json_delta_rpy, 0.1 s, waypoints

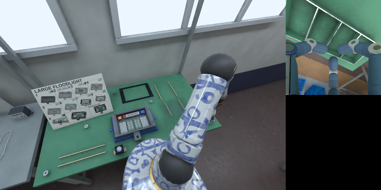R 288 -382 855, 0 -1 -100, 10 -100 1, 21, tips 0 -20 132, 15 8 131, -15 9 131. Base. Camera 14 128 1605, 61 -19 -77, -29 -96 0

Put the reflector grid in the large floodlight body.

{"arm": {"position": {"x": 3.1, "y": 3.2, "z": -36.0}, "rotation": {"roll": -0.1, "pitch": -0.1, "yaw": 0.0}, "grip": 0.19, "thumb": {"thumb_x": 0.0, "thumb_y": -1.8, "thumb_z": 0.2}, "index": {"index_x": 3.5, "index_y": 1.7, "index_z": 2.0}, "middle": {"middle_x": -3.5, "middle_y": 2.1, "middle_z": 2.1}}, "base": {"forward": -0.3, "left": -0.1, "turn_left": 0.0}}
